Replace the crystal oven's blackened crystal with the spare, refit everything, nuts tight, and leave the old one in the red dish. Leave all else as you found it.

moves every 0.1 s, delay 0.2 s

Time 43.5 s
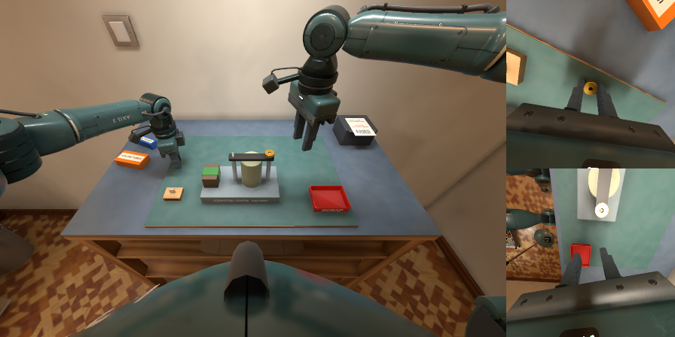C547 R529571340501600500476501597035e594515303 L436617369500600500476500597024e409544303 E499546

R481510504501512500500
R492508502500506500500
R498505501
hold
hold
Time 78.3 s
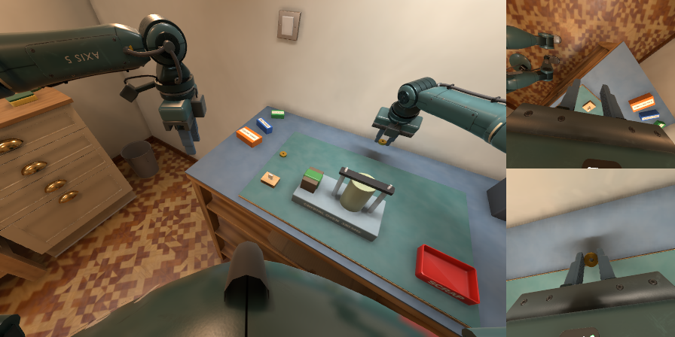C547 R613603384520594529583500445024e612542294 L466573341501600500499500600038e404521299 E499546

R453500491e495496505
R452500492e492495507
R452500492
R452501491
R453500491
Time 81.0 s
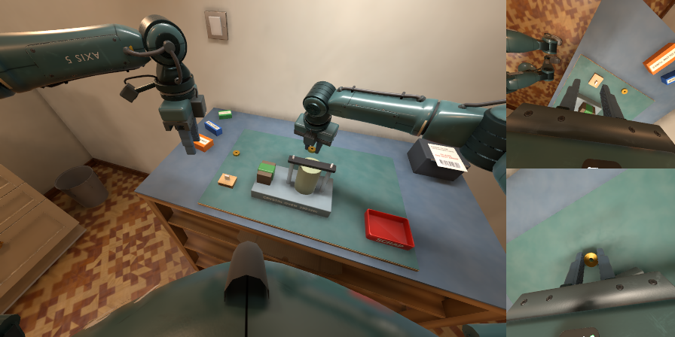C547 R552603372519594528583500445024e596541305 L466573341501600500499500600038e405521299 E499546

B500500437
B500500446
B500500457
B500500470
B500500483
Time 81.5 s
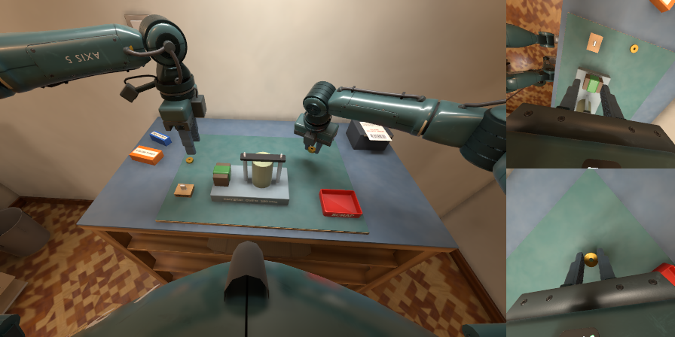C547 R552603372519594528583500445024e596541305 L466573341501600500499500600038e404521299 E499546

hold
hold
hold
hold
hold
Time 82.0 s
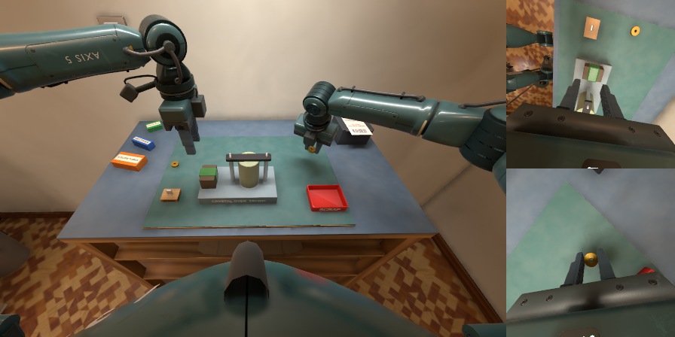C547 R552603372519594528583500445024e596541305 L466573341501600500499500600038e405521299 E499546

R498508500 L509501501
R496518501 L520503502
R497526501499500500500 L532504503
R499527501499500501500 L540505504500499500500
R499522500 L546506504
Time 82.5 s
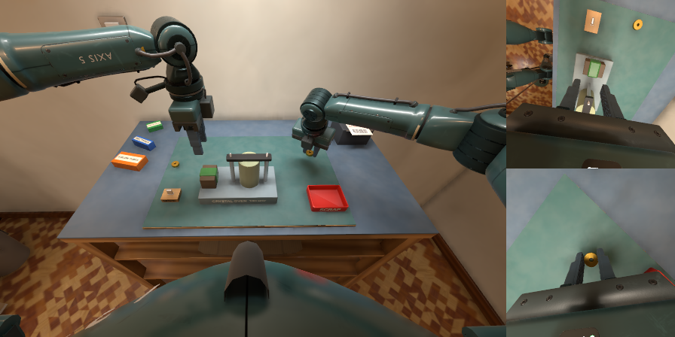C547 R551608372520594528583499445024e595543306 L472574342501600500499500600038e408521301 E499546

R500514500 L547507504
R500509500 L542508504
R500507499 L535510504
L521511502500499500500
R500501500 L509511501
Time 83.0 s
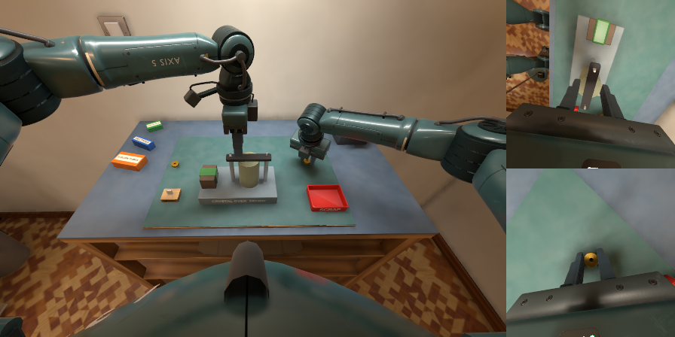C547 R550617372519594527583500445024e593548306 L495578344501600499499501600038e427522309 E499546

L502508501
L501504500
hold
L500501500
hold
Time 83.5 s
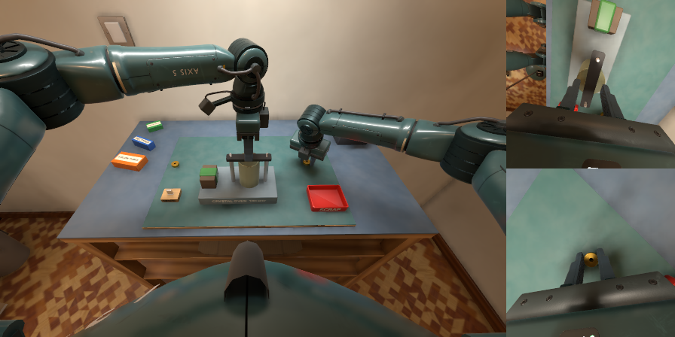C547 R550617372519594527583500445024e593548306 L500582344500600499498501600038e433524310 E499546

hold
hold
R500501500500500500511 L500504501
L499509501
L499510501
L499508500
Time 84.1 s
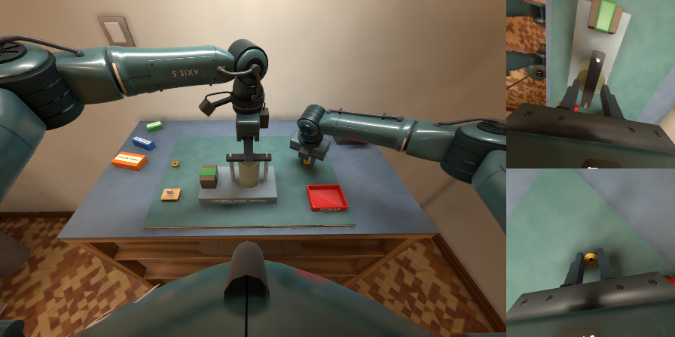C547 R550618372519594527583500444028e593548306 L499582345501600499498501600038e433524310 E499546

L500504500
hold
L500500500500500500462
hold
hold
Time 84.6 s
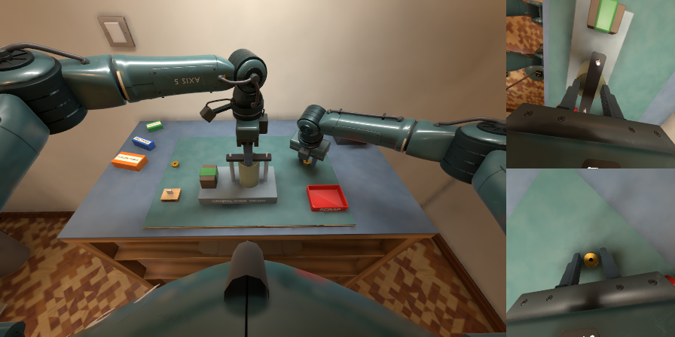C547 R550618372519594527583500445035e593548306 L499586345500600499498501600038e433526310 E499546

hold
hold
hold
R500499500 L500499500
R500490500 L500494500
R500478500500501500500 L500488500
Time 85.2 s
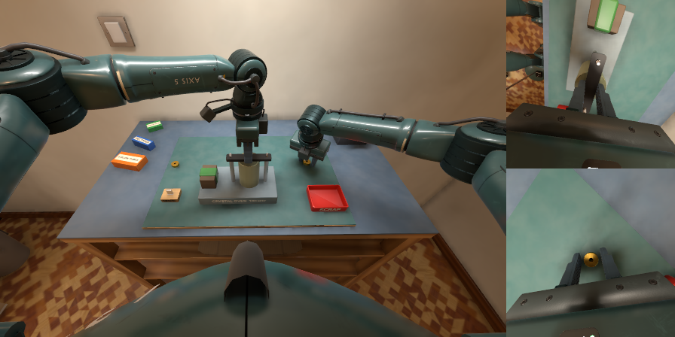C547 R550618372519594527583500445035e593548306 L499586345500600499498501600021e433526310 E499546

R499464500499505503500 L500480500
R499455500499511505540e504478500 L500475502
R499450499498514506500 L497475508
R499449498497516507500 L492480516
R495450497497516507500 L486489525
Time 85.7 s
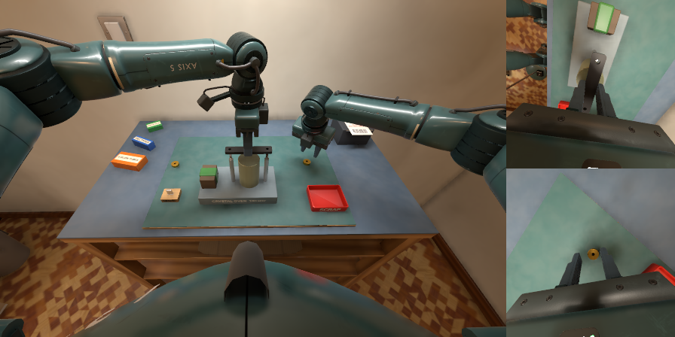C547 R550604372517595525578502438036e595542306 L499578345501600499498501600021e433522310 E499546

R489454494497516507500 L483498531
R475468486497516506500 L476509533
R463482479497517506500 L471518532
R455493476497517505500e482495507 L467529524
R453498475496517505500 L467537515
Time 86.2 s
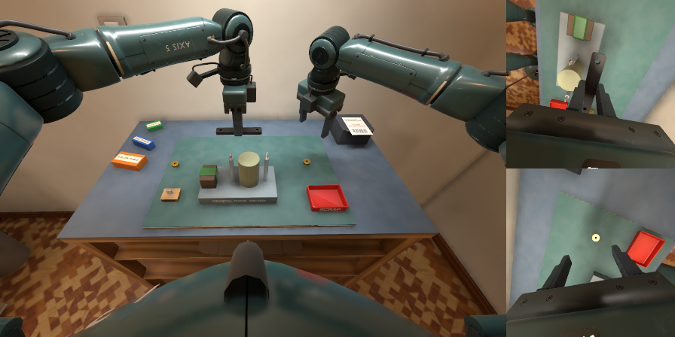C547 R545579368511598516556507417075e592533307 L491574358501600499498501600021e434522310 E499546

R453501474496516505500 L467540509
R453501474496516505500 L468541507
R454500475495517505500 L469540507
R454501475495517504500 L469540507
R458506477496516503500e474503505 L472540507
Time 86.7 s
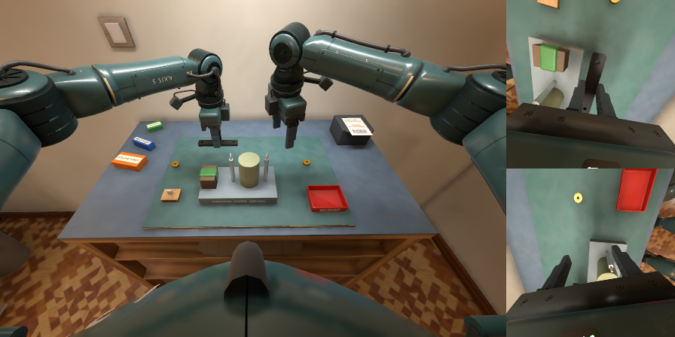C547 R520578355506600508527506404075e581533311 L473594366501600499498501600021e426532309 E499546

R464511480496513503500e479503503 L477539506
R478514488498508502500e487508502 L487531503
R491515495499503501500e495510501 L494523501
R498510498e500505500 L499514501
R501507500 L500510500
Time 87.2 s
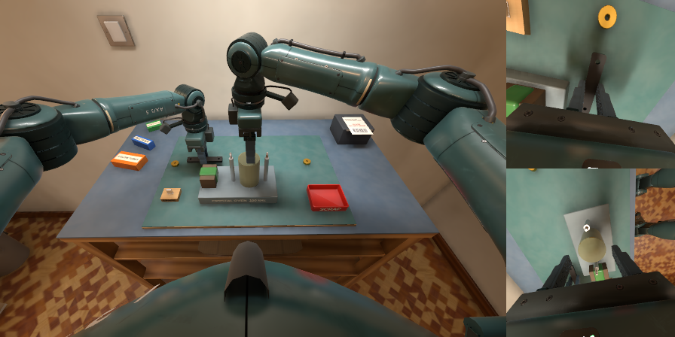C547 R500581344501600500502500400075e568535314 L460614369501600499498501600021e421542308 E499546

hold
R500501500 L500501500
L500501500500501500500
hold
hold
R500506501 L500501500500500500517
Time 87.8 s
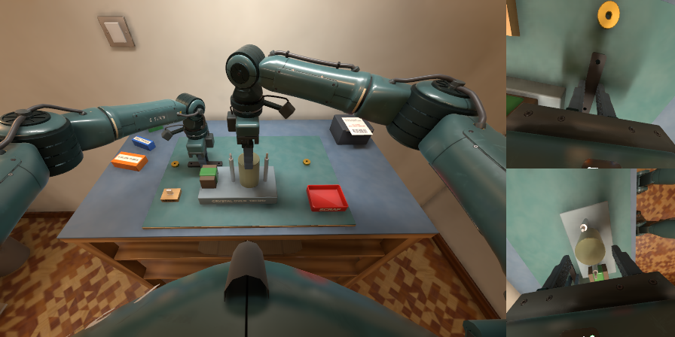C547 R500585343501600500502499400075e568537314 L460618370500600499498501600021e422545308 E499546

R500513501
R500518500
R501518499
R501515500
R500511501
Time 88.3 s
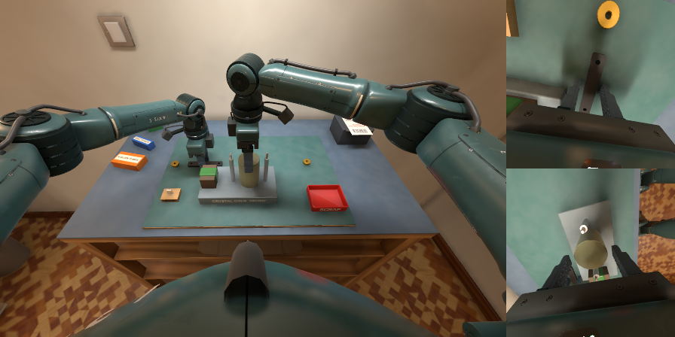C547 R500589344501600499502499400075e568539314 L460618369500600499498501600038e422545308 E499546

R500506500
hold
hold
R500499500500501500478
hold
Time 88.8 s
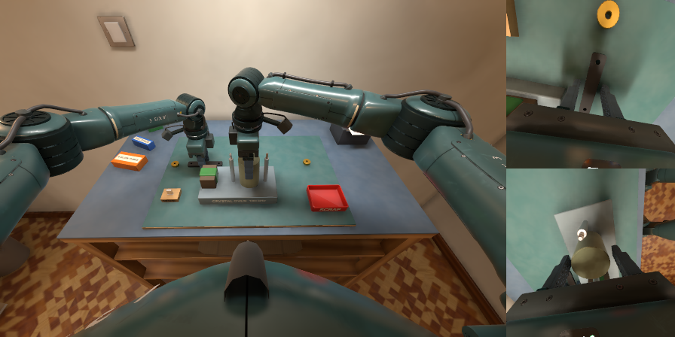C547 R500594343501600499502499400075e569542314 L460618369500600499498501600038e422545308 E499546

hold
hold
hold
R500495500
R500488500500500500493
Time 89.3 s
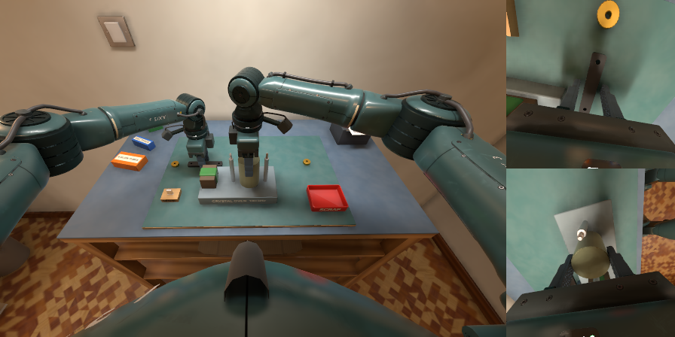C547 R500594343501600499501499400059e569542314 L460618370500600499498501600038e422545308 E499546

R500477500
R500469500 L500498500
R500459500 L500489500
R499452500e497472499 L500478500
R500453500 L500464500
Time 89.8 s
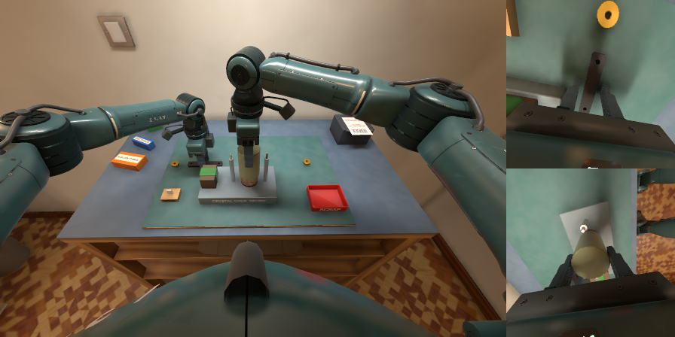C547 R500583344501600500501500400059e568538314 L460617369500600499498501600038e422545308 E499546

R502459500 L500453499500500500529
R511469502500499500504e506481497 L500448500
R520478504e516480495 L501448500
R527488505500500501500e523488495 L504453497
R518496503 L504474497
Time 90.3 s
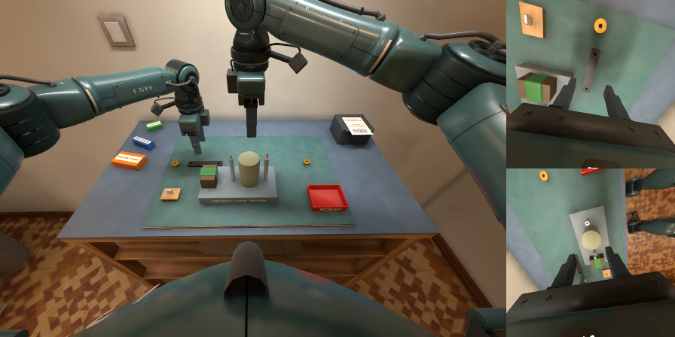C547 R503562344501600500502500400053e568525313 L460595370501600500498500600056e419535307 E499546

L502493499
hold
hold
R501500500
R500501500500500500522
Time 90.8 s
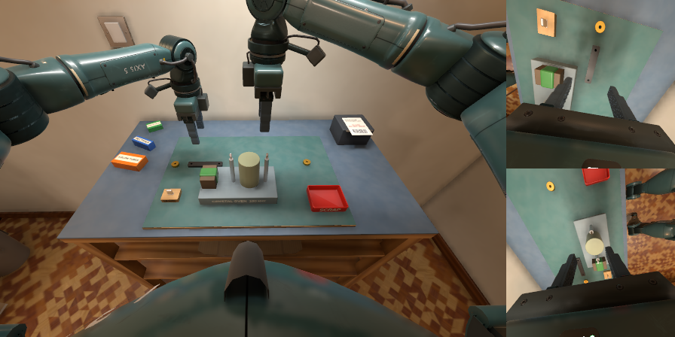C547 R509560345500600500502500400053e574522312 L461586369501600500498501600067e419529307 E499546

R496508499
R491517498
R485528498
R481536497
R483539497
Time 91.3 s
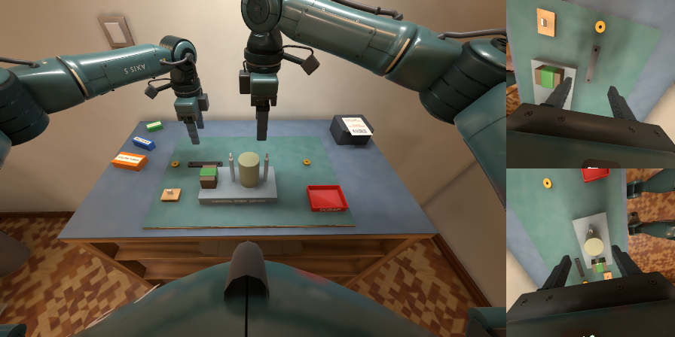C547 R506565345500600500502500400075e573524312 L461586369501600500499501600067e419529307 E499546

R488537498
R493528499
R498518499e498505501
R500510499
R500504500
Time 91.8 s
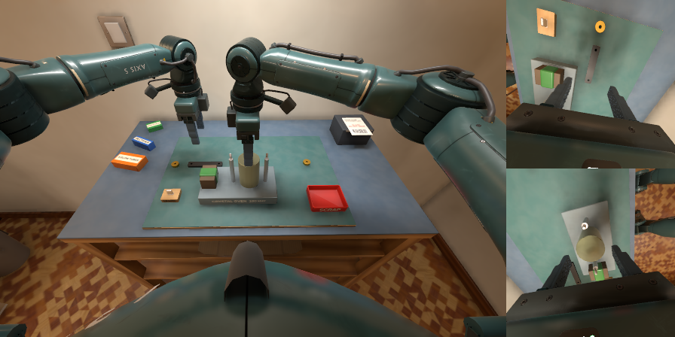C547 R499583344500600500502500400075e569534314 L461586369501600499499501600067e419529307 E499546

hold
hold
R501500500
hold
hold
hold
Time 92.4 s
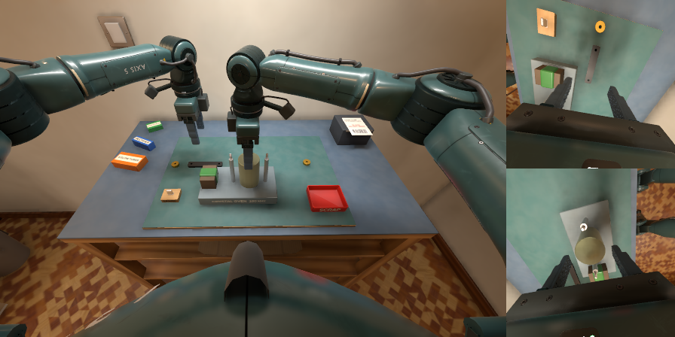C547 R500585343500600500502500400075e569534314 L461586369501600500499501600067e419529307 E499546

R500507500
R500513501
R501518501
R500518500
R500515499
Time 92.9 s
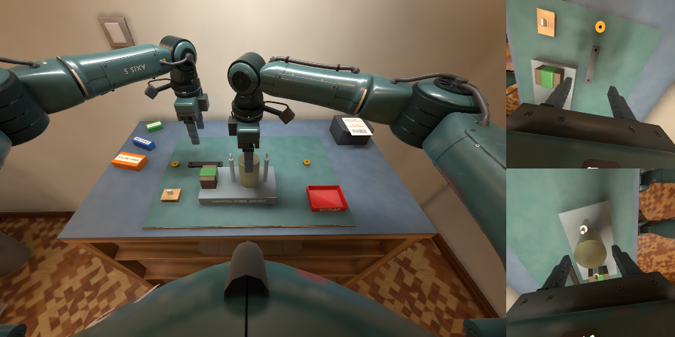C547 R500588344500600500502500400075e569536314 L461586369501600499499501600067e419529307 E499546

R500510500
R500506500
hold
hold
R500499500500500500478
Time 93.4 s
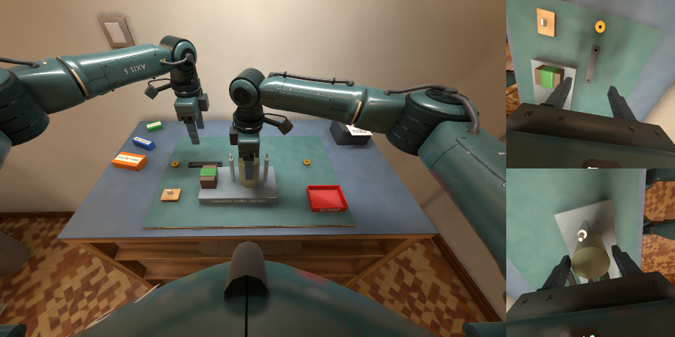C547 R500595344500600500502500400075e569539314 L461586369501600500499501600067e419529307 E499546

hold
R500500500
hold
hold
hold
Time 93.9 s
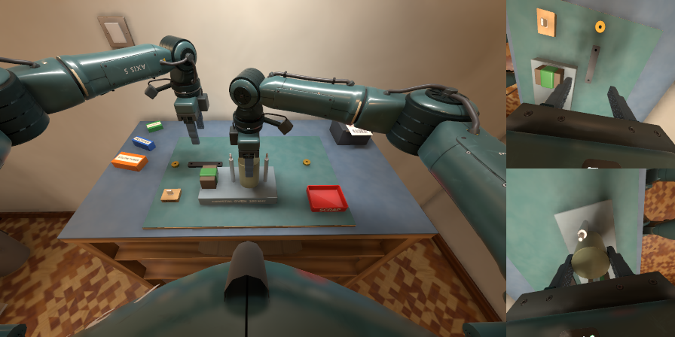C547 R500594344500600500502500400059e569539314 L461586369501600500499500600067e419529307 E499546

R500499500500500500493
R500495500
R500488500
R500477500
R500468500
R500458500500500500504
R500452500e496473499
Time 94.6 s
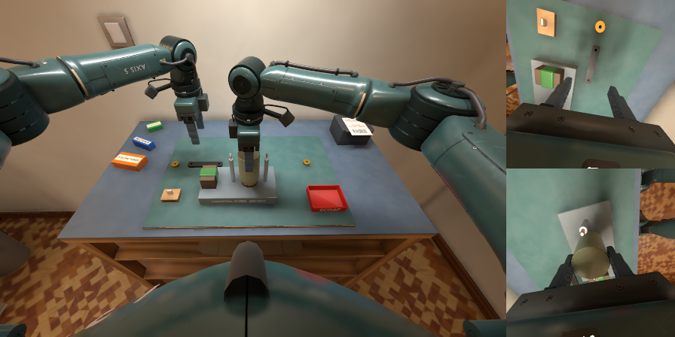C547 R500588343500600500502500400059e569537314 L461586369501600499499501600067e419529307 E499546

R500453500
R502459500
R511468502
R520477504 L500498500
R530487505 L502489499
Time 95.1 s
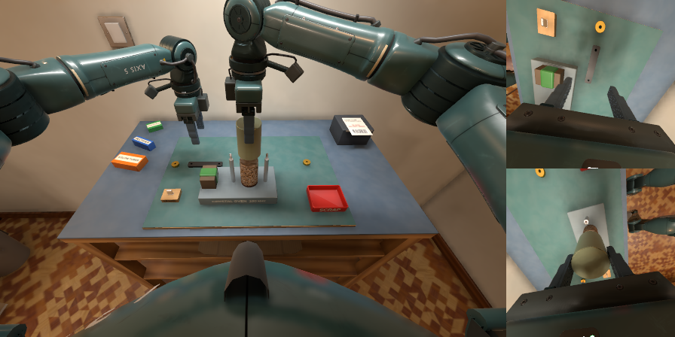C547 R501564344500600500502500400059e568525313 L461586369501600499499501600067e419529307 E499546

R538495506 L507480496
R546499508e537502491 L521480487
R551501509e538501489 L535486477
R553500509e537502487 L543493472
R554500509e536503485 L546498471
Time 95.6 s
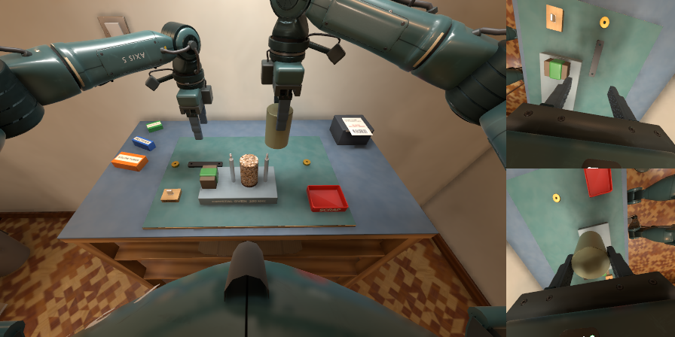C547 R520560347500600500502500400059e581523310 L467579365501600500499500600067e420526307 E499546

R553500510 L546500470
R553501510 L545501471
R551508509 L541507473
R546518508 L535512477
R533533506 L522516486
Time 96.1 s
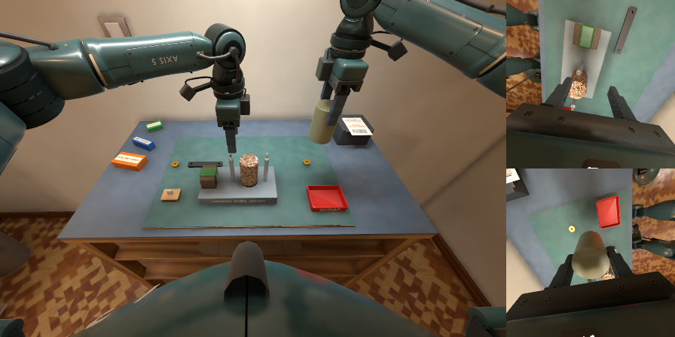C547 R549560352499600499502499400059e599525303 L491578350500600500499500600067e427523309 E499546

R520545504501500499500e515516490 L509517494
R509551502 L501512499
R502551501 L500506500
R500551500
R500548500
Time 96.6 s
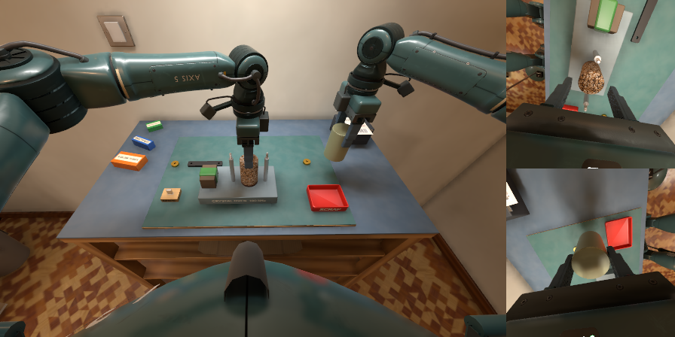C547 R562581355500600500502500400059e609533297 L500584344500600500499500600067e433526310 E499546

R500537500
R500526500
R499516500
R500509500
R500504499
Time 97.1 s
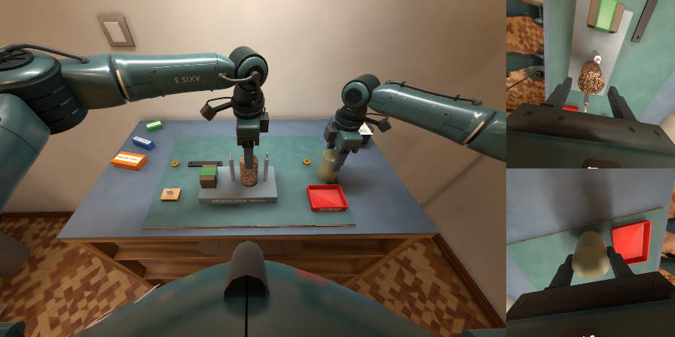C547 R562602355500600500502500400059e609543296 L500585344501600500499500600067e433526310 E499546

hold
hold
R500502500499500500516 L499507501
L499513501
L499518500
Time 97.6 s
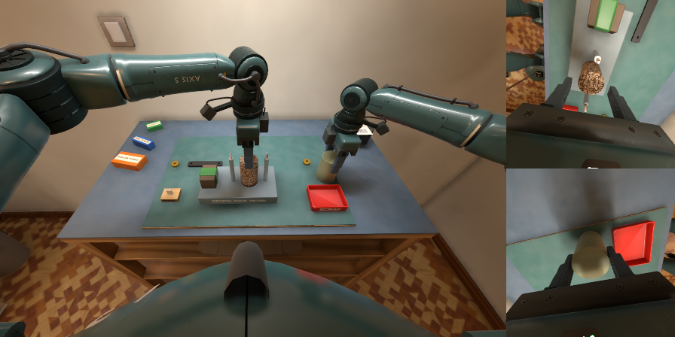C547 R562603355500600500502500400059e609544296 L500585344501600500499500600067e433526310 E499546

L500519500
L500515500
L500510500
L500505500
L500502500
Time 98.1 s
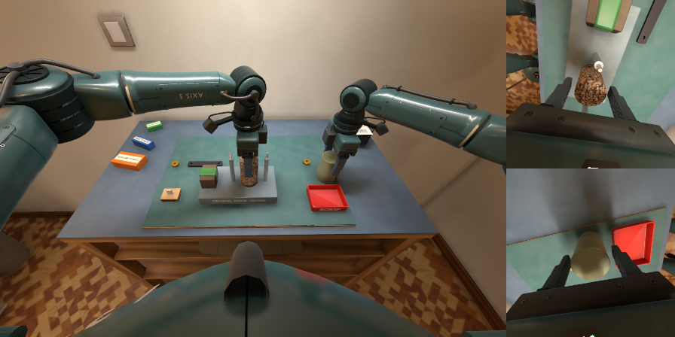C547 R562603355500600500502500400075e609544296 L499594345500600499498501600067e433530311 E499546

hold
L500500500500500500478
hold
hold
hold
hold
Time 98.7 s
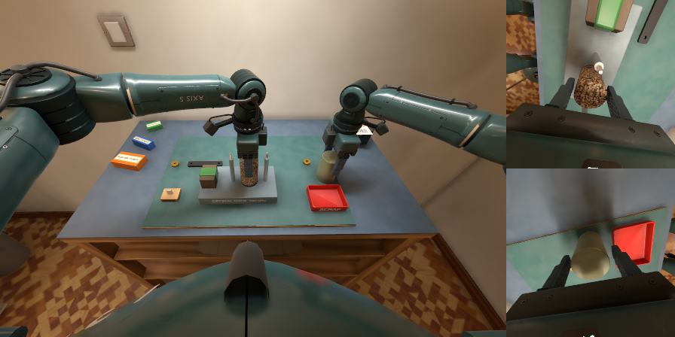C547 R562603355500600500502500400075e609544296 L499594345500600500498500600054e433531311 E499546

hold
L500497500500500500494
L500492500
L500484500
L500475500
R500494499 L500466500
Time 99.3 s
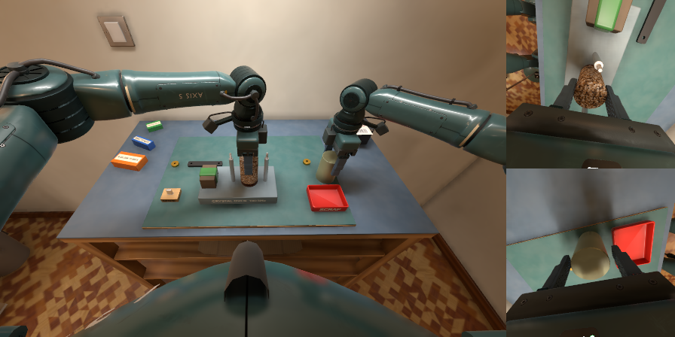C547 R562603355500600500502500400075e609544296 L499592344500600499499501600050e433530311 E499546

R500483499 L500459500
R500469500e502485499 L499458501
R500457500e501479501 L498463504
R493452499 L495473511
R481456497500500500500 L490486520
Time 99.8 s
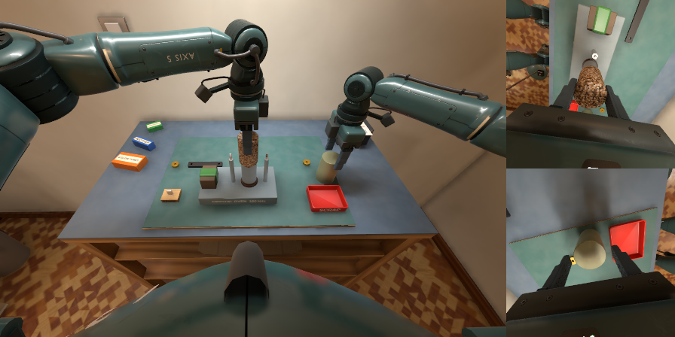C547 R562595355500600500502500400075e609542296 L499573345501600500499500600050e433522310 E499546

R466466495500500500484 L484494529
R454484492 L476501534
R447496491 L467507530
R446500490e471497517 L457513518
R446501490e469496516 L452516505
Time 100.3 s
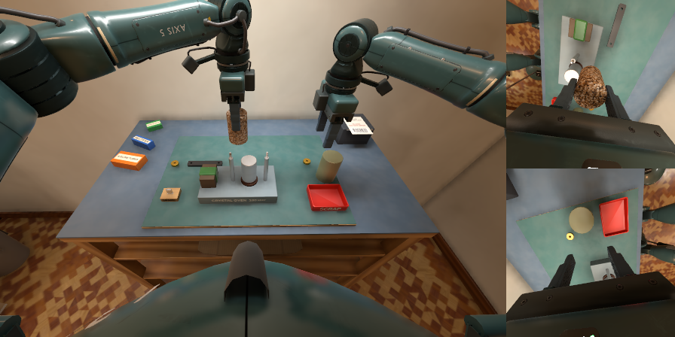C547 R546576352500600500502500400059e603533301 L490567358501600499499501600050e434519309 E499546

R445500490e465498516 L451517497
R446500490e462500515 L451519494
R446500491e459497513 L451519494
R449505491 L451519493
R456513492 L451518493
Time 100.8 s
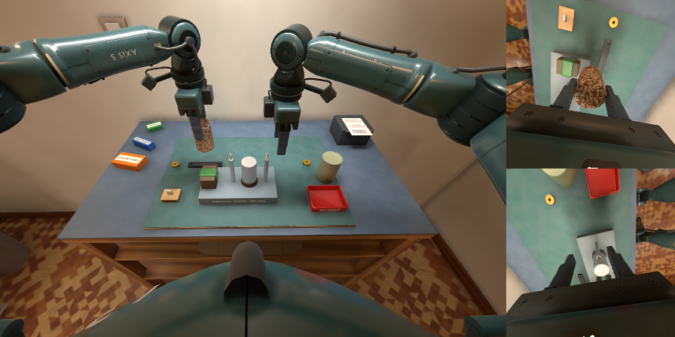C547 R517578346501600500502500400059e584532310 L464577359501600500499500600050e416524305 E499546

R470520494 L453520494
R486520498 L456524495
R497516500 L465532496
R500509500 L479540496e489512492
R500504500 L490538498e497512499
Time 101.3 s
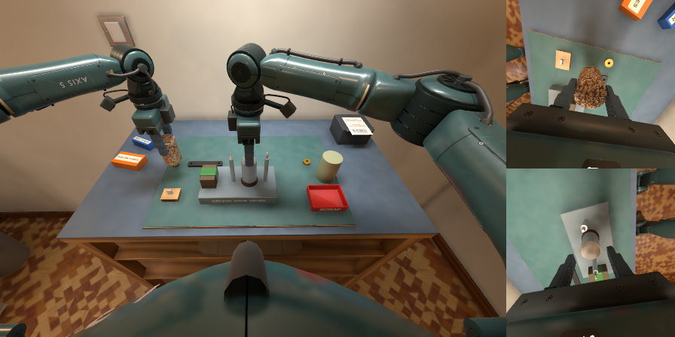C547 R500585343501600500502500400059e569535314 L439588356501600500498500600050e398530295 E499546

L497529500
L500520500
L501513500
L500506500
L500502500
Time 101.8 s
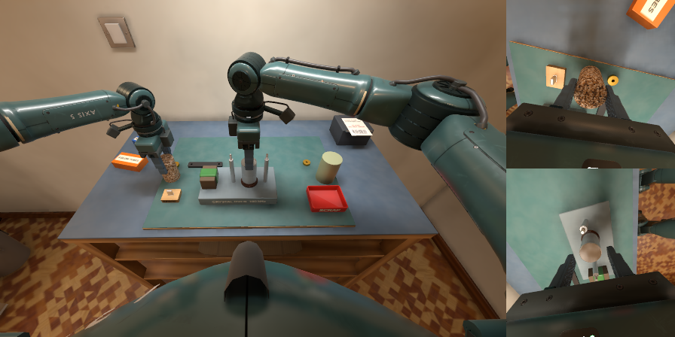C547 R500588343500600500502500400059e569537314 L435605355500600500498500600050e395537294 E499546

hold
hold
R500511501 L500502500500500500516
R500521501
R499522500
R499517500 L500499500
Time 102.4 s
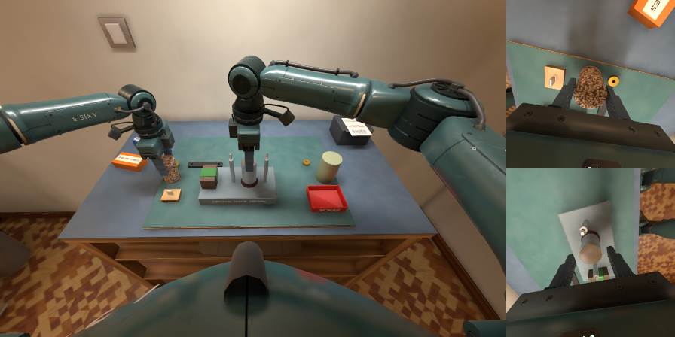C547 R500590344500600500502500400059e569538314 L435606355500600500498500600057e395538294 E499546

R500510500
hold
hold
R500499500500500500478
hold
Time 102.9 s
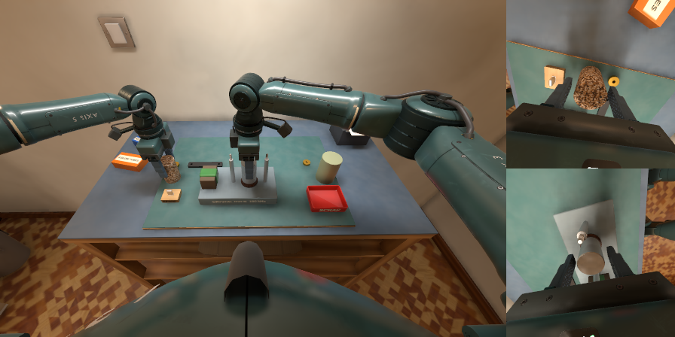C547 R500597344500600500502500400059e569542314 L435606355500600500498500600066e395538294 E499546

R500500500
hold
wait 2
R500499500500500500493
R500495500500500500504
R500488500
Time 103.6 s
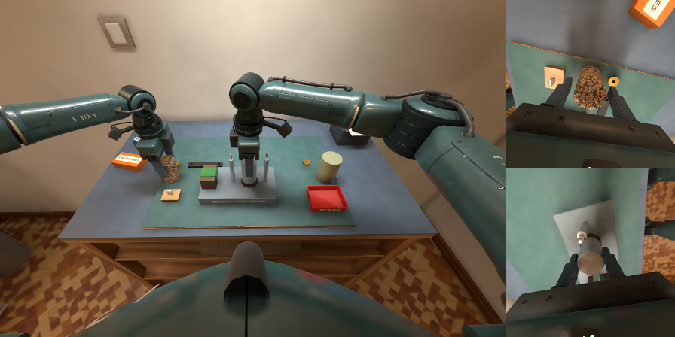C547 R500596344500600500502500400042e569542314 L435606355500600500498500600066e395538294 E499546

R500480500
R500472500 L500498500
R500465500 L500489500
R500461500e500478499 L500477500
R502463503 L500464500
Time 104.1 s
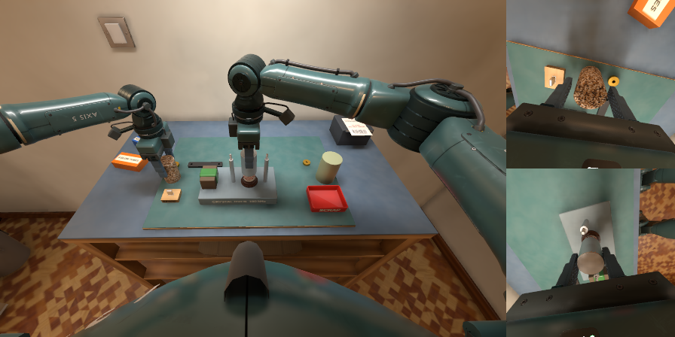C547 R500587344500600500502500400043e569538314 L435606355500600500498500600066e395538294 E499546

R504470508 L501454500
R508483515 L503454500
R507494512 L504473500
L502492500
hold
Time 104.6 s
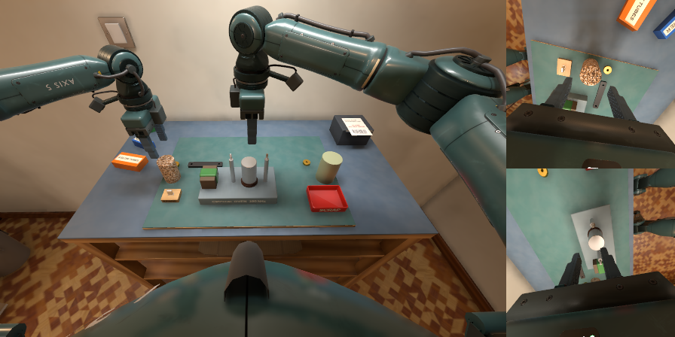C547 R502572348500600500502500400036e568529314 L436585355501600500499500600066e394530293 E499546

R499501500
R499504498500500500523 L500500500
R496511493
R494520490
R494529489
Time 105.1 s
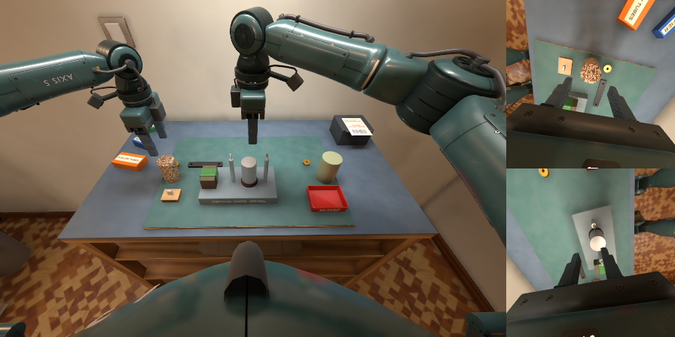C547 R502573348500600500502500400042e568529314 L436584355501600500499500600066e395529293 E499546

R496531492
R498523496
R499514499
R500508500
R500504500
